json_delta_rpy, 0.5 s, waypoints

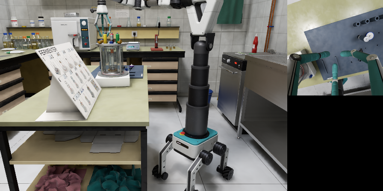R 413 -567 1102, 0 1 -100, -100 -7 0, 32, tips 0 -22 199, 20 11 199, -20 11 200. Base. Camera 1223 870 1157, -61 -74 -30, -77 64 0

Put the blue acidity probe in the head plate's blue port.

{"arm": {"position": {"x": -100.6, "y": -192.8, "z": -41.5}, "rotation": {"roll": -0.5, "pitch": 0.1, "yaw": 14.7}, "thumb": {"thumb_x": 0.0, "thumb_y": -0.2, "thumb_z": 0.1}, "index": {"index_x": 0.0, "index_y": -0.5, "index_z": -0.5}, "middle": {"middle_x": -0.2, "middle_y": 0.0, "middle_z": 0.1}}, "base": {"forward": -0.1, "left": -0.1, "turn_left": 0.0}}
